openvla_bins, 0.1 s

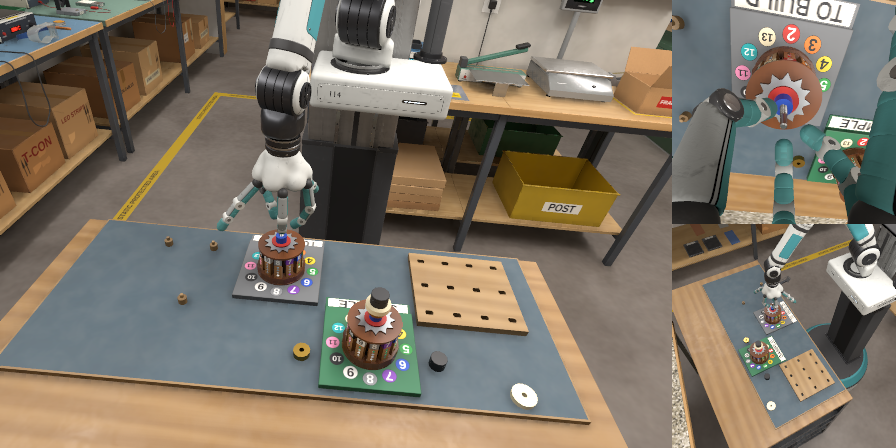R -104 -9 799, -9 79 60, 67 50 -55, 32, tips 0 -24 147, 110 -35 132, 14 19 147, -14 19 147, -108 -35 133. Base. Camera 639, 8 -79 -60

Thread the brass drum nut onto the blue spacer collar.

130 127 121 128 124 125 53 128 128 128 129 128 127 128 128 128 128 128 128 128 128 128 128 128 128
